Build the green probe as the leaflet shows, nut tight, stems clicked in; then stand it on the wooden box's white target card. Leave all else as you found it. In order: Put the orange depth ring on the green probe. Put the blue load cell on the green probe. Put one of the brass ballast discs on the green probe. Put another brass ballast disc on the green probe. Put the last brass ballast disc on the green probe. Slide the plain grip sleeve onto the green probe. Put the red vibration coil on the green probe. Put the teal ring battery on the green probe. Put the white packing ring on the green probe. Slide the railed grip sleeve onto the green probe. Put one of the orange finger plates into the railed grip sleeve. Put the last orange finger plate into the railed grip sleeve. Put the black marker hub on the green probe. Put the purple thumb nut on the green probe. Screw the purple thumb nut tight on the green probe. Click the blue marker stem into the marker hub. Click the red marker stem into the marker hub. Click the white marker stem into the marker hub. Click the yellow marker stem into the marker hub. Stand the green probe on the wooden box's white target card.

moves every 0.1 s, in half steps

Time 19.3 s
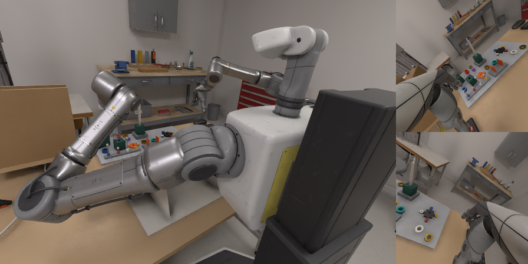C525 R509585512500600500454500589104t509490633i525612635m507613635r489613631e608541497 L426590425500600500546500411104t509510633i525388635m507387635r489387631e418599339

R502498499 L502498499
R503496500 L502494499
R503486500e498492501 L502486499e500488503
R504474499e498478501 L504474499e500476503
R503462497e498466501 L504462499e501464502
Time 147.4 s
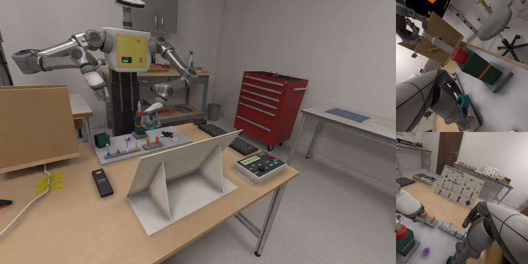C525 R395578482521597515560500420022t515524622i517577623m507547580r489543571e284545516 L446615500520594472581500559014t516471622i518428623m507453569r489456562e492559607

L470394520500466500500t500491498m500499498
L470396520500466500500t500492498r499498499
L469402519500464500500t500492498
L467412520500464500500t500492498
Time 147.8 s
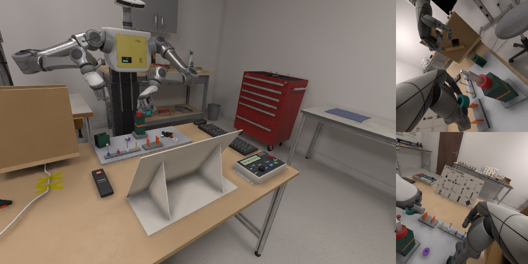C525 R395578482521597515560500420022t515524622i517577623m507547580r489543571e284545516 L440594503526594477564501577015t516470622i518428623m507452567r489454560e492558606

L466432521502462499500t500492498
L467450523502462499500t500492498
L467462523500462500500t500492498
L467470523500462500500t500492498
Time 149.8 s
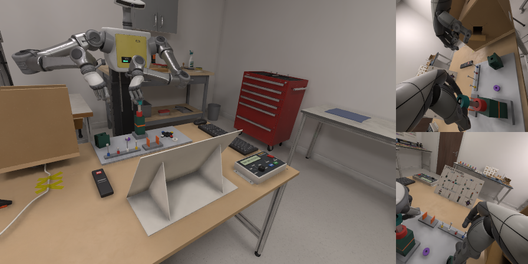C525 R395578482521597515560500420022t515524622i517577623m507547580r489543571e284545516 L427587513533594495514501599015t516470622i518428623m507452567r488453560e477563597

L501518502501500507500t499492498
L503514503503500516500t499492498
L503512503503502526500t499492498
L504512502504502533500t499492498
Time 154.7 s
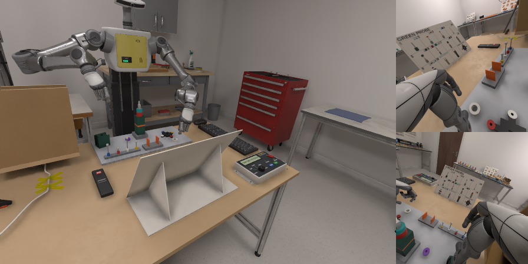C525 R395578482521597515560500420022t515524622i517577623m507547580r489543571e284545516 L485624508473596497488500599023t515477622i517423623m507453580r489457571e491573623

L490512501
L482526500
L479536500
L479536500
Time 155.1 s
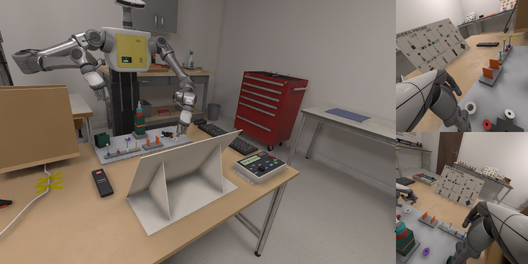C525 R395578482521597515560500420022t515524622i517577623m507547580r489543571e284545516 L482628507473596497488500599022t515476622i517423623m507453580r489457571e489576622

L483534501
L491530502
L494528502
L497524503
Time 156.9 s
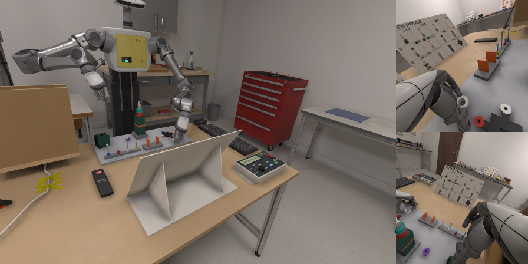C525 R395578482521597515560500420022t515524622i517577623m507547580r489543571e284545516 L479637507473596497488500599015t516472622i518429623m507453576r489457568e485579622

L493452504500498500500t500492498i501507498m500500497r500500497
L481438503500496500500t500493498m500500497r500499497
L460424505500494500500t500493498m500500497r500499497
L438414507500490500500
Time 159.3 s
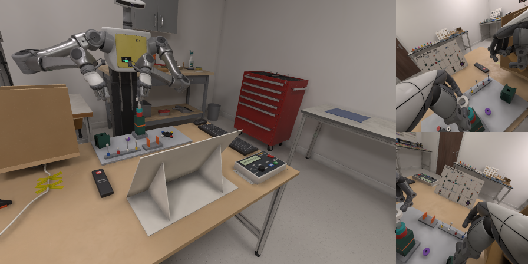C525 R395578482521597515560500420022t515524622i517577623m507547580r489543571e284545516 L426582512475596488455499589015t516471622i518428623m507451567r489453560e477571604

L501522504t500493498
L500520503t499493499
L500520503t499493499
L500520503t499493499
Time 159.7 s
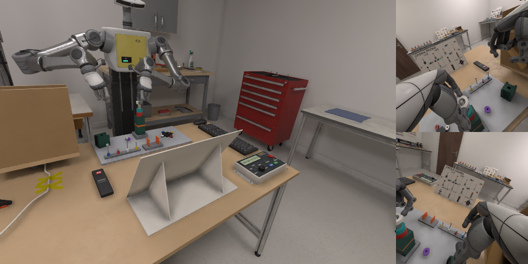C525 R395578482521597515560500420022t515524622i517577623m507547580r489543571e284545516 L426586512475596488455499589015t516471622i518428623m507451567r489453560e477573606

L501522504t499493498
L503526503t499492498
L501528502t499492498
L500520503t499493498
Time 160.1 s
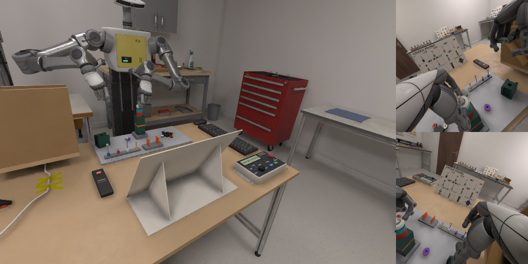C525 R395578482521597515560500420022t515524622i517577623m507547580r489543571e284545516 L426592512475596488455499589015t516471622i518428623m507451567r489453560e476576608

Lt499493498
Lt499493498
Lt499493498
R500496503500502500500t500498500i500502500 Lt500494499i501506499
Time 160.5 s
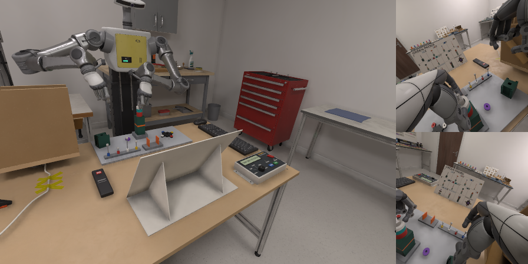C525 R395578482521597515560500420022t515524622i517577623m507547580r489543571e284545516 L426593512475596488455499589015t516471622i518428623m507451567r489453560e476577609

R497492503500510500500t499494501i499506501 Lt500498500i500502500
R494486502500518500500t498493502i499507502 L501496502t500501500i500500499
R490480503500526500500t499495502 Li500499500
R487478503498534501500 L503496503t500501500
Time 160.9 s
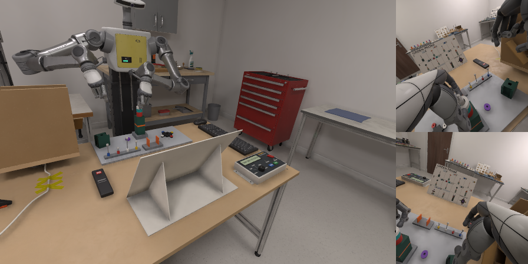C525 R394575482523597512548500412032t514517624i516584625m507547580r489543571e284546516 L426593512475596488455499589018t516473622i518427624m507451567r489453560e476576609

R487480503498536501500 L506494508t500501500i500499500
R488482502500538503500 L515494511t500503500i500497499
R488486502500538503500e521506490 L527490517t499504500e523492512
R488490502500538503500 L539484522t500502500i500497500m500501505r500502504
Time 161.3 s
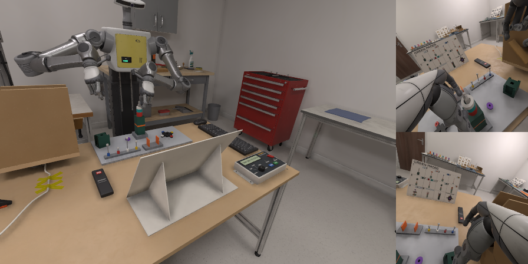C525 R391573481525597506523500403033t514517624i516585625m507547580r489543571e287547515 L430591514475596488455499589022t515476622i518424623m507451568r489453560e478576610

R487496503500536503500 L553476529t500501500m500502508r500503507
R487502503500536503500 L564474535500498503500m500502508r500503507
R487510503498536501500 L579474544498494504500i499499500m500500506r500501506
R487518503500538503500 L589478550495490507500m500500505r500501504
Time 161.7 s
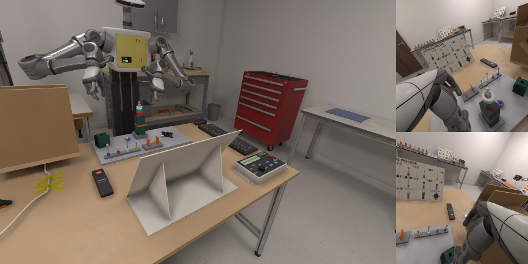C525 R388574481525597499497500400033t514517624i516585625m507547580r489543571e291551514 L444587522473595486452499588022t515476622i517423623m507453577r489456569e487575618

R487532503500538503500 L597480554494486508500r500500503e551498577
R488546502500538503500 L597480554495486509500r500500502
R488568502500538503500 L596480552495486509500
R488582502500536503500e525550518 L592480551494488508500
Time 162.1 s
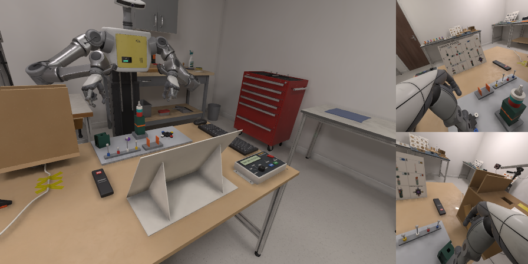C525 R386585480523597493471500404033t514517624i516585625m507547580r489543571e296559516 L463583532469593479444500583022t515476622i517422623m507453580r489456571e496575635

R487590503500536503500e524550522 L576484544495490507500
R487590503501538502500e526552525 L557488533497492505500
R487588503501538502500e527554527 L531494518
R488584502498534501500
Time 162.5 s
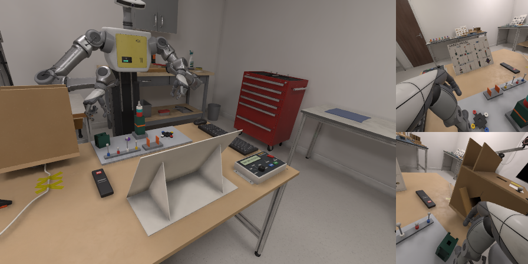C525 R383603480520597488447501415033t514517624i516585625m507547580r489543571e300570521 L473581537467591476440500580022t515476622i517422623m507453580r489456571e501574646

R490570501498528501500 L500498503
R493552501498522501500
R494528502 L500498503
R497510503500504500500
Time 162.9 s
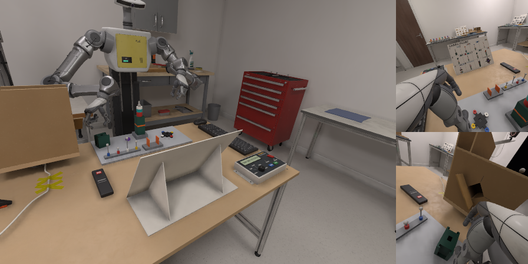C525 R382613480517597485437500423033t514517624i516585625m507547580r489543571e304577526 L473581537467591476440499580022t515476622i517422623m507453580r489456571e501574646

R498498501
hold
hold
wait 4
R506512495
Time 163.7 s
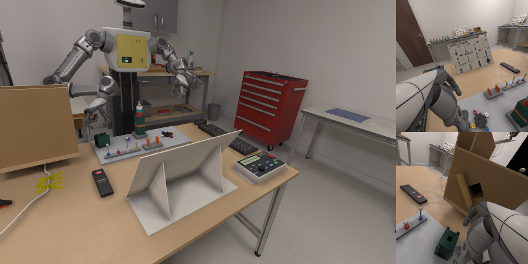C525 R382613480518597486437500423033t514517624i516585625m507547580r489543571e304577526 L473581537467591476440499580022t515476622i517422623m507453580r489456571e501574646

R512528490
R517536489e520504496
R515534490
R511532491
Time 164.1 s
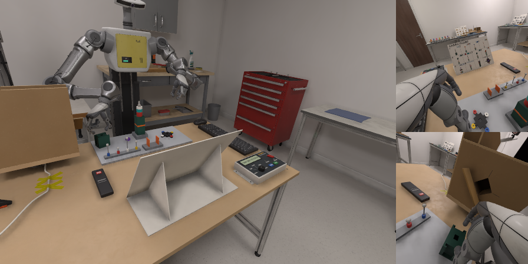C525 R384619478517597486437500423033t514517624i516585625m507547580r489543571e307578526 L473581537467591476440499580022t515476622i517422623m507453580r489456571e501574646

R506530495500500500500
R503526497
R501524502
R500514503
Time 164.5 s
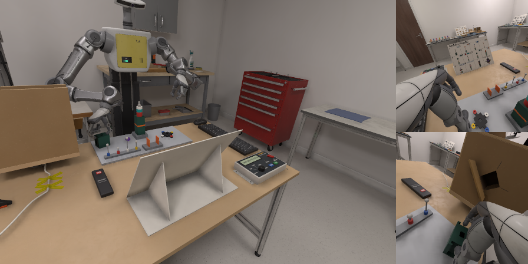C525 R386625476517598486437500423033t514517624i516585625m507547580r489543571e308579527 L473581537467591476440499580022t515476622i517422623m507453580r489456571e501574646

hold
R500498503
hold
Rt500502498i500498498
Rt501505498i501495498
hold
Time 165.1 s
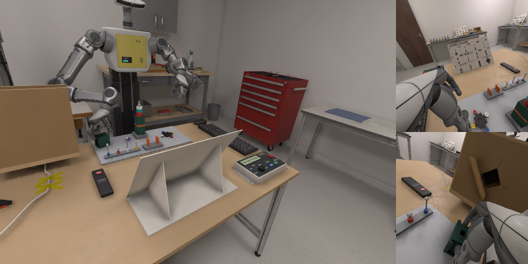C525 R386626477517598486437500423029t514519623i516582624m507547580r489543571e308580527 L473581537467591476440499580022t515476622i517422623m507453580r489456571e501574646

Ri501496500
Rt499497501i500495500
Rt499500501i500497499
Rt500507500i501494498m500500498r500500498
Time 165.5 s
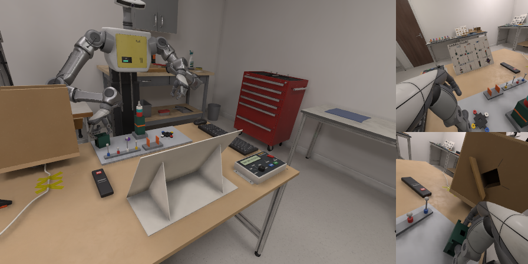C525 R386626477517598486437500423028t514519623i517578624m507547580r489543571e308580527 L473581537467591476440499580022t515476622i517422623m507453580r489456571e501574646

Rt501513498i502489496m500500496r500500497
R498496501t501513497i502488496r500500497
R498486501t501515496i502485496m500500497r500500497
R501472502t501514496m500500497r500500497
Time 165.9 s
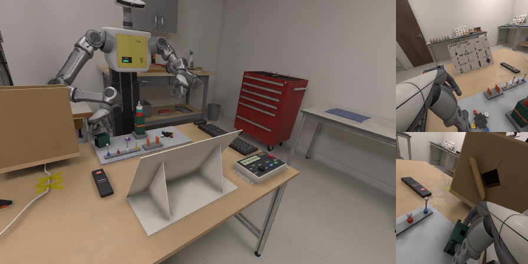C525 R385626477517598486437500423025t515521622i517577623m507547576r489543568e308580527 L473581537467591476440499580022t515476622i517422623m507453580r489456571e501574646

R503458503500494500500t501514497m500500497r500500497
R507450505500488500500t501514497m500500497r500501497e495478481
R512454508500478500500t501514497m500500497r500501497e488472479
R519460510500468500500t500514497m500500497r500501497e483470480
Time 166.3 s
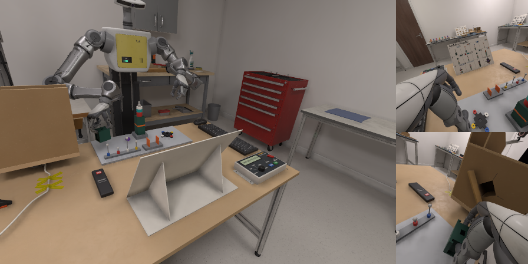C525 R387617477518597487443500418024t515521622i517577623m507547572r489544564e306576524 L473581537467591476440499580022t515476622i517422623m507453580r489456571e501574646

R520466512500462500500t500514497m500500497r500501497e480472483
R522464513500462500500t500514497m500501497e480470483
R522464513500462500500t500514497r500501499e480468483
R523464512500460500500t500514497r500501499
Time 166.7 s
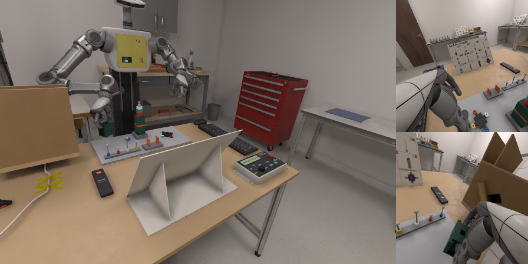C525 R392610480520598492467500406025t515521622i517577623m507548568r489545561e302570521 L473581537467591476440499580022t515476622i517422623m507453580r489456571e501574646

R523466512502460499500t500514497
R520464512502460499500t500514497
R522464513500460497500t500514497
R523464512499460498500t500514497
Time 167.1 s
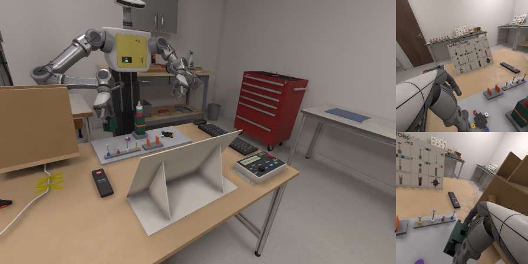C525 R396604482522598499495500400025t515521622i517577623m507548568r489546560e298563518 L473581537467591476440499580022t515476622i517422623m507453580r489456571e501574646

R523464512500462500500t500514497e487462482
R523464512502460499500t500514497e489458481
R523464512502460499500t500514497e487460482
R523464512500460500500t500514497e493462482
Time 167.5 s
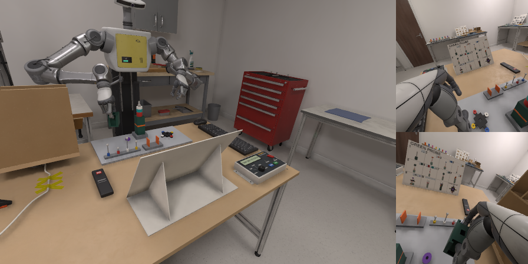C525 R401597485521598505523500403025t515521622i517577623m507548568r489546560e296556514 L473581537467591476440499580022t515476622i517422623m507453580r489456571e501574646

R523464512499462498500t500514497e494462484
R522464513502462499500t500514497
R522464513502460499500t500514497
R523464512502460499500t500514497
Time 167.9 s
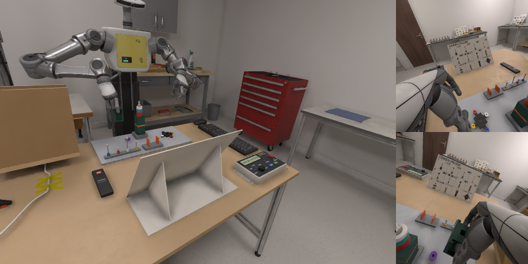C525 R406590487519598511549500413025t515521622i517577623m507548568r489546560e295547511 L473581537467591476440499580022t515476622i517422623m507453580r489456571e501574646

R523464512500460500500t500514497
R526464512500462500500t500514497
R524464513502462499500t500514497
R523464512502462499500t500514497
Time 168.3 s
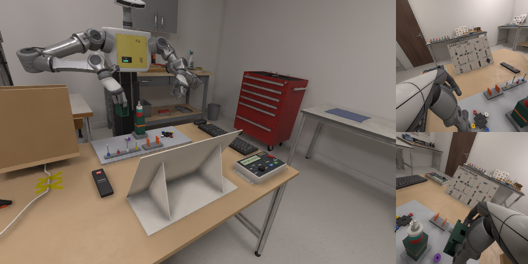C525 R411584490515598516571500430025t515521622i517577623m507548568r489546560e296540508 L473581537467591476440499580022t515476622i517422623m507453580r489456571e501574646

R523464512502460499500t500514497
R524464513502460499500t500514497
R524464513500460500500t500514497
R524464513500462500500t500514497
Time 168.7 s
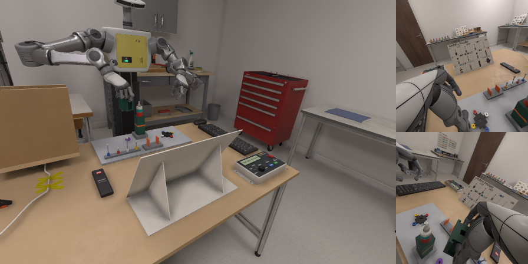C525 R416577492510598519588501452025t515521622i517577623m507548568r489546560e299532504 L473581537467591476440499580022t515476622i517422623m507453580r489456571e501574646

R523466515500462500500t500514497
R523468518502462499500t500514497
R521472519502460499500t500514497
R520474520500460500500t500514497
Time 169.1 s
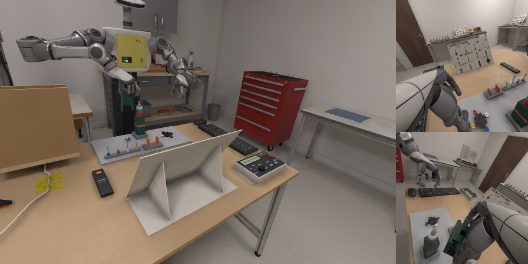C525 R420571495505597522598500478025t515521622i517577623m507548568r489546560e305527501 L473581537467591476440499580022t515476622i517422623m507453580r489456571e501574646

R518478521500460500500t500514497i502485495
R516480526500462500500t500514497
R513484525500462500500t500514497
R513488528500460500500t500514497
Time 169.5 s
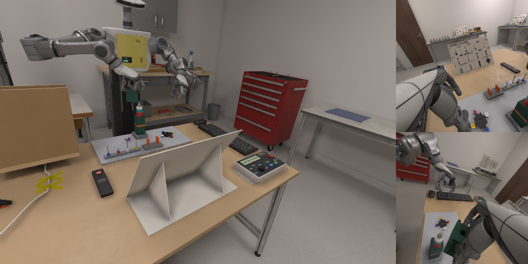C525 R423568500498598522600500506025t515521622i517577623m507548568r489546560e312526499 L473581537467591476440499580022t515476622i517422623m507453580r489456571e501574646

R510492531500460500500t500514497
R509494532500462500500t500514497
R509494532500462500500t500514497
R508496535501460502500t500514498
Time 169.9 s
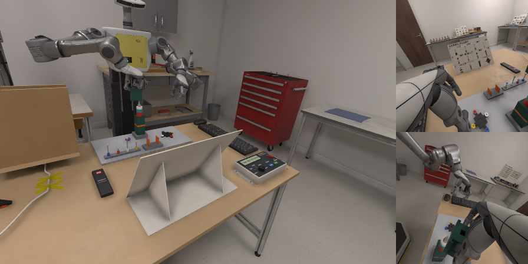C525 R425567506493598520594500534025t515521622i517577623m507548568r489546560e320527497 L473581537467591476440499580022t515476622i517422623m507453580r489456571e501574646

R507496533501462502500t500514498
R507498530500464500500t500514497
R506506526500472500500t500515497
R504512520500480500500t500515497
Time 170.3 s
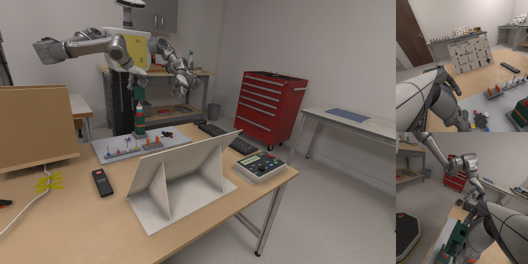C525 R426567511488598518583500556025t515521622i517576623m507548568r489546560e327528497 L473581537467591476440499580022t515476622i517422623m507453580r489456571e501574646

R502510512500488500500t500514497
Rt500514497
Rt500515497
Rt500515497
R498500501t500514497
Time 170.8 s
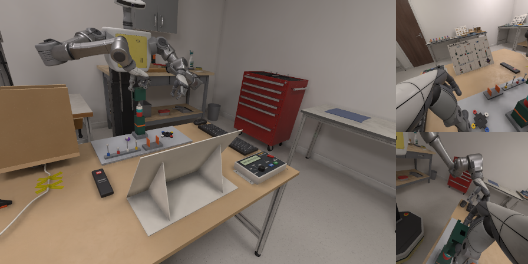C525 R427569513487598518580500560025t515521622i517576623m507548568r489546560e329529497 L473581537467591476440499580022t515476622i517422623m507453580r489456571e501574646

R497510503500502500500t500514497
R497522503502504499500t500514497e498508501
R497532503t500515497
R497534500t500514497
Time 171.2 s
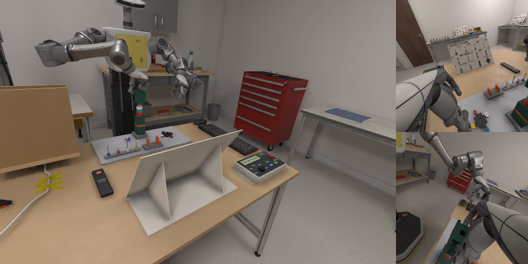C525 R426573513487597519581499559025t515521622i517576623m507548568r489546560e328531497 L473581537467591476440499580022t515476622i517422623m507453580r489456571e501574646

R498532501t500514497
R500528503t500514497
R500524503t500514497
R498524501t500514497
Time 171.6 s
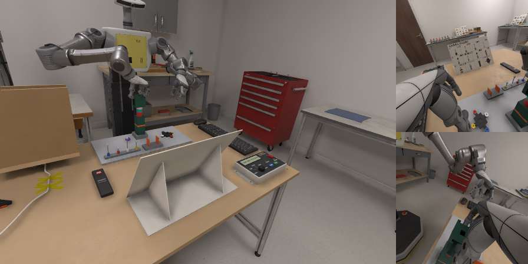C525 R426579513487597519581499559025t515521622i517576623m507548568r489546560e328534498 L473581537467591476440499580022t515476622i517422623m507453580r489456571e501574646

R498526501t500514497
R498530504t500514497
R498528504t500514497
R498526501t500514497
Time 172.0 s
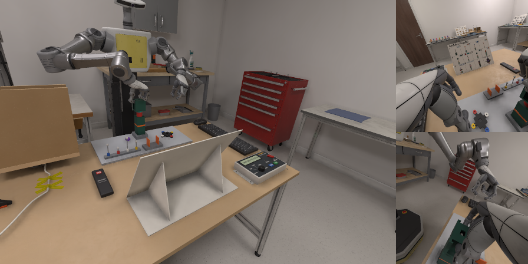C525 R426586513487597519581499559025t515521622i517576623m507548568r489546560e328537499 L473581537467591476440499580022t515476622i517422623m507453580r489456571e501574646

R500524500t500514497
R500524503t500514497
R500522503t500514497
R498522501t500514497
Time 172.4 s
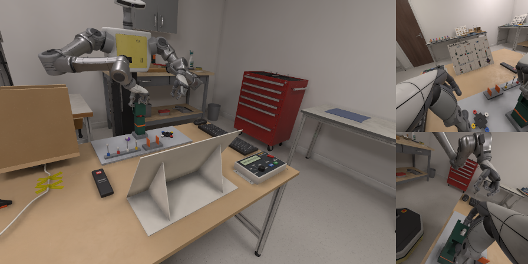C525 R426591513488597519581499559025t515521622i517576623m507548568r489546560e328540500 L473581537467591476440499580022t515476622i517422623m507453580r489456571e501574646

R498514501t500514497
Rt500514497
Rt500514497
Rt500514497
Rt500511498i502489496
Rt500504499i501496499
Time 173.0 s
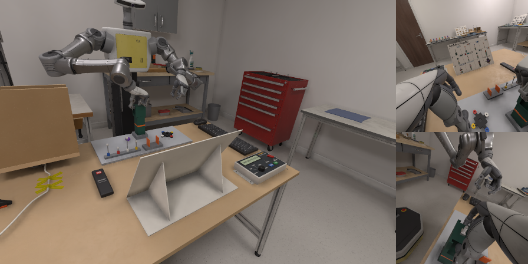C525 R426593513488597519581499559025t515521622i517576623m507548568r489546560e328541500 L473581537467591476440499580022t515476622i517422623m507453580r489456571e501574646

Rt500499500i500501500
R500496503
Rt500499500
Ri500501500
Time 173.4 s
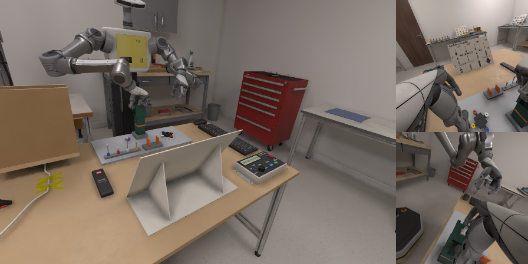C525 R426593513488597518581499559028t514519622i517578624m507548568r489546560e328541500 L473581537467591476440499580022t515476622i517422623m507453580r489456571e501574646

R498498501t499497502i499503500
Rt499496503i499508502m500499503r500499503
Ri499506502m500499507r500498506
Rt500499502m500498508r500498508
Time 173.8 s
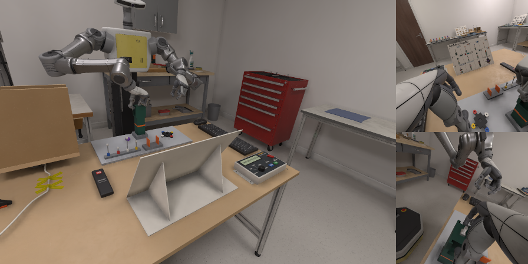C525 R426593513488597518581499559035t514515625i516585625m507547571r489545563e328541500 L473581537467591476440499580022t515476622i517422623m507453580r489456571e501574646

Rt500501500m500500507r500498507
Rm500500505r500499505
R500496503t500501499r500500503
R500492503m500500502
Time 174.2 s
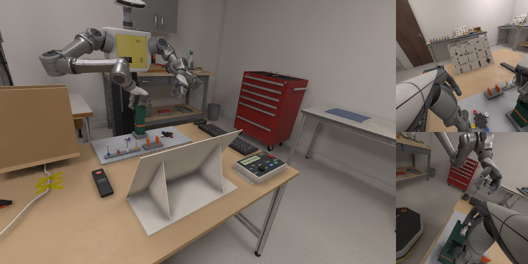C525 R426593513488597519581499559034t514516625i516585626m507547579r489543570e328541500 L473581537467591476440499580022t515476622i517422623m507453580r489456571e501574646

R498486501
R502476499
R503466495
R509458489
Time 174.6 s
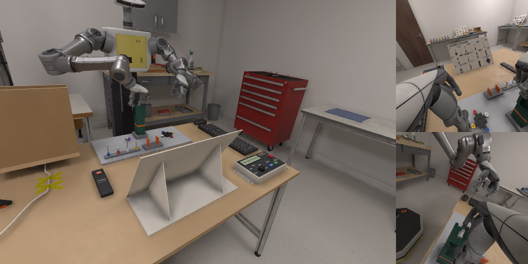C525 R427589512488597518581499559034t514516625i516585626m507547580r489544571e328539499 L473581537467591476440499580022t515476622i517422623m507453580r489456571e501574646

R511458485
R509472489
hold
hold
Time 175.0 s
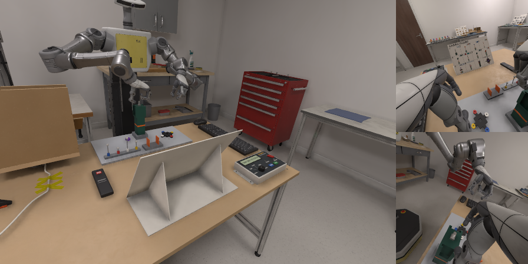C525 R429583509488597519581499559034t514516625i516585626m507547580r489544571e330537498 L473581537467591476440499580022t515476622i517422623m507453580r489456571e501574646

hold
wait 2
Rt499498503i501503504m500500505
Rt498491507i503512509m499505524
Rt496481509i504517510m498530547
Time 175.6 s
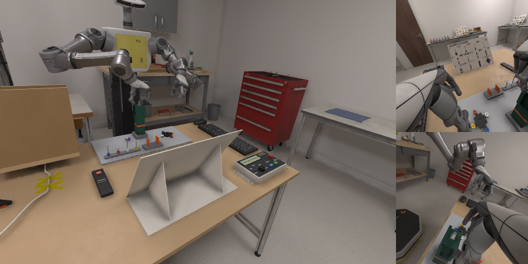C525 R429583510488597518581499559045t512510630i518595633m506548597r489544571e330537498 L473581537467591476440499580022t515476622i517422623m507453580r489456571e501574646

Rt496479505i508521504m500557546
Rm501557528
Rt499493499i505507499m502534506
Rt499496499m501515500
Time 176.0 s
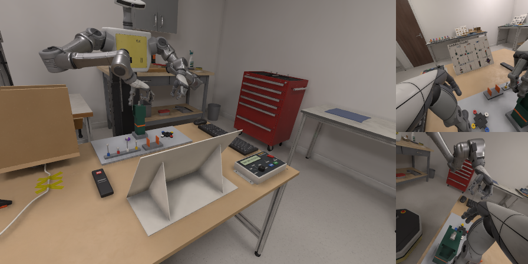C525 R429583510488597518581499559102t509492633i525612635m506608635r489544571e330537498 L473581537467591476440499580022t515476622i517422623m507453580r489456571e501574646

Ri501501500
Rt500501501i500498501m500497501
R503492497t501507501i500494501m500491501
R507486489499498498500t502510500i500491500m500489500
